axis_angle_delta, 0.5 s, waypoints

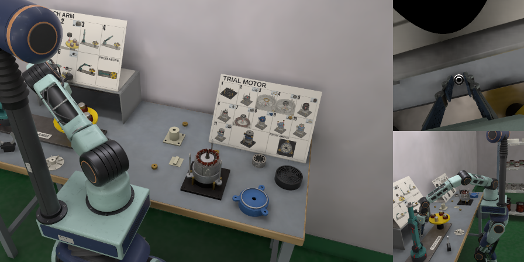R 531 486 27, 26 0 -96, 1 -100 0, 31. Base. Camera -639 -455 1057, 75 21 -63, 29 -96 3

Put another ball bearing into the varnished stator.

position: -1.3 -1.1 6.2; rotation: -0.06 0.99 0.10 3.2; gripper: 2.0
base: 0.0 0.0 0.0
